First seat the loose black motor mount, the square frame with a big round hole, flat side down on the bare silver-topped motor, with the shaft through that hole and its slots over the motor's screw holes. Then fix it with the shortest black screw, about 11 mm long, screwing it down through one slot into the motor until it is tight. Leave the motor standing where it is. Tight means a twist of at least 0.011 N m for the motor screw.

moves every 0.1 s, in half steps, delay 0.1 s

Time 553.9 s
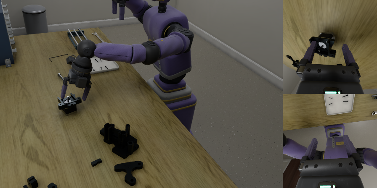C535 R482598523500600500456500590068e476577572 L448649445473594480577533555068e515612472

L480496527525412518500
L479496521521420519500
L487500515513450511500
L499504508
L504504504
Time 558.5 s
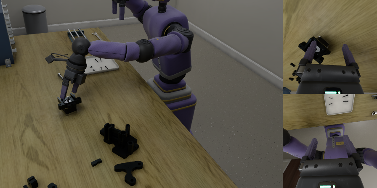C535 R482598523500600500456500590068e476577572 L444649449473594481529527592068e510612476

hold
hold
L514502501492526495500
L522504495485554489500
L525504490483564485500
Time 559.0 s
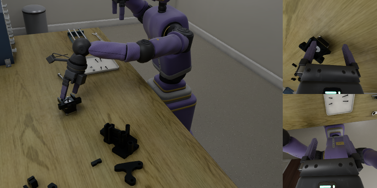C535 R482598523500600500456501590068e476578572 L445650449473594480542531585068e512613474

L523502488481564485500
L521502487481566485500
L519500485483566485500
L515498483483564485500
L511496485483560485500
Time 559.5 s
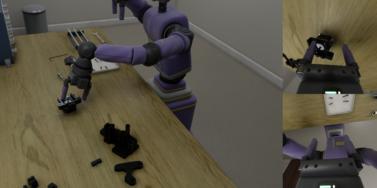C535 R482598522500600500456500590068e476578572 L450650443473594480586533538068e516613471

L507498491489538491500
hold
hold
hold
L502496504
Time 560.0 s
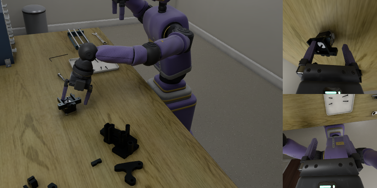C535 R482598523500600500456501590068e476578572 L451650441473594481594530515068e516612472

L502494502
L502492504
L505492508500494502500
L501496518509464507500
L494500528519430515500
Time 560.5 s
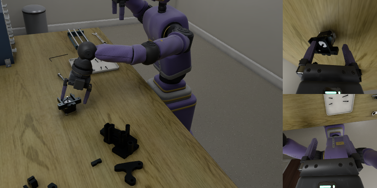C535 R482598523500600500456500590068e476577572 L450649442473594480593531521068e515612472

L488500533523416519500
L484498531525414518500
L480496527525414518500
L477496522523418519500
L487498513513450511500
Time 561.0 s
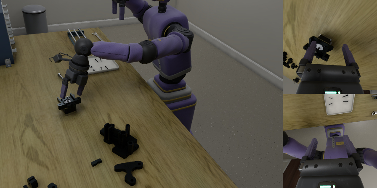C535 R482598523500600500456500590068e476577572 L445649448474594481543530585068e510612476

L500502506504484504500
L506504504
L504504506
L504502506
hold
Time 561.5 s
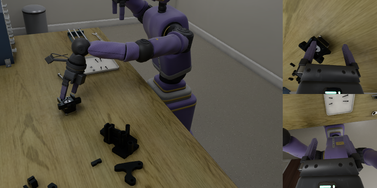C535 R482598523500600500456500590068e476577572 L443650449473594480528527592068e509612477

L504500506500500500500
hold
hold
L514502501492528495500
L524504496485556487500
L525504490483566485500
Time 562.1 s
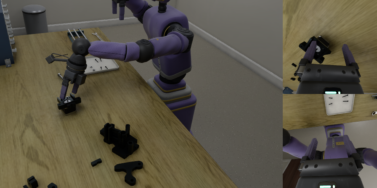C535 R482598523500600500456501590068e476578572 L445650448473594480542531586068e512613474

L523502488483566485500
L521502487481566485500
L519500485481566485500
L517498483481566485500
L513498483483562485500
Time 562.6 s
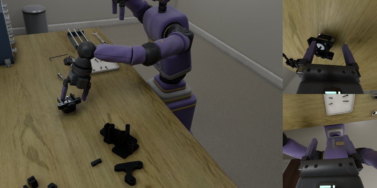C535 R482598523500600500456501590068e476578572 L450650443473594480587533538068e516613471

L509498491489538491500
hold
hold
hold
L502496504
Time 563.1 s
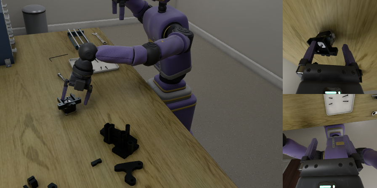C535 R482598523500600500456501590068e476578572 L450650441473594480594530514068e516613471

L500494504
L500492504
L503492508502494502500
L501496518511464507500
L496500528519430515500
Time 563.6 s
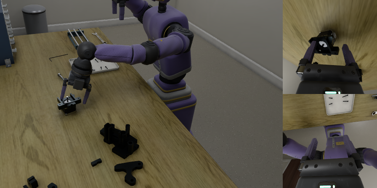C535 R482598523500600500456500590068e476577572 L450649441473594480593531521068e515612472

L488500533523416519500
L482498531525414518500
L478496528525412518500
L479496523523418519500
L489498515513450511500
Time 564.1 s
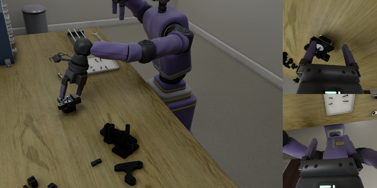C535 R482598523500600500456500590068e476577572 L444649448474594481542529586068e510612477

L500502506
L504504504
L506504506
L504502506500500500500
hold
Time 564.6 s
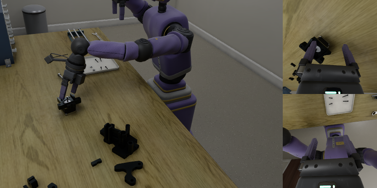C535 R482598523500600500456500590068e476577572 L443649449473594480529528592068e509612478

hold
hold
L516504501492528495500
L526504494485558489500
L527504490483566485500
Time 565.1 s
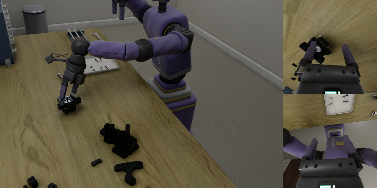C535 R482598523500600500456501590068e476578572 L444650448473594480542531585068e512613475

L525502488481566485500
L523502486481566485500
L519500483483566485500
L517498481483566483500
L513498483483560485500
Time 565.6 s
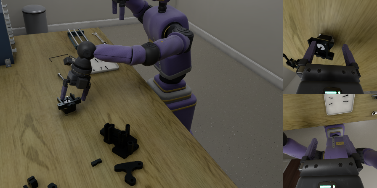C535 R482598523500600500456500590068e476578572 L449650444472594480584534543068e515613472

L509498491489536491500
L506500500496512496500
hold
L504500506
hold
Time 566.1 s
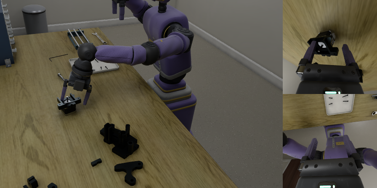C535 R482598523500600500456501590068e476578572 L450650441473594480594530514068e515612472

L504498506
L504494504
L504492504
L505492508500494502500
L499496520511464507500
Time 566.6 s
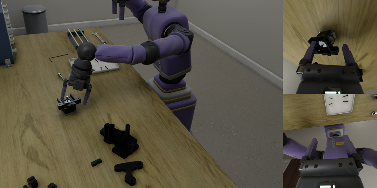C535 R482598523500600500456500590068e476578572 L450649441473594480594530515068e515612472

L494500530519430515500
L488500533523416519500
L484498531525414518500
L480496527525412518500
L477496522521418519500
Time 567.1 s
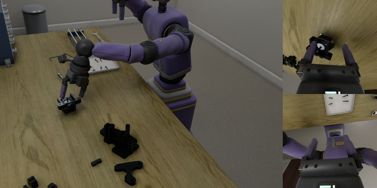C535 R482598523500600500456500590068e476577572 L447649447474594481564532570068e513612474

L487498513513450511500
L501502508504484504500
L506504506
L506504504
L504502506
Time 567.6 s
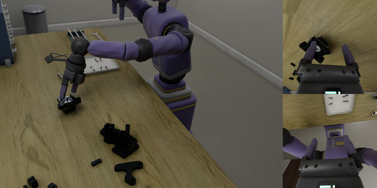C535 R482598523500600500456500590068e476577572 L443649449473594480529527592068e509612477

hold
hold
L514502501494528494500
L524504496485554489500
L525504490483564487500
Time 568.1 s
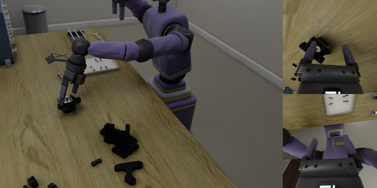C535 R482598523500600500456501590068e476578572 L444650449473594480537529588068e510613476

L525502488481566485500
L523502486481566485500
L519500485483564485500
L515498483483564485500
L513498483483560485500
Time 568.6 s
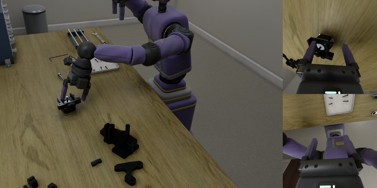C535 R482598522500600500456500590068e476578572 L449650444472594480583534544068e515613472

L509498491489538491500
hold
hold
hold
L502496504
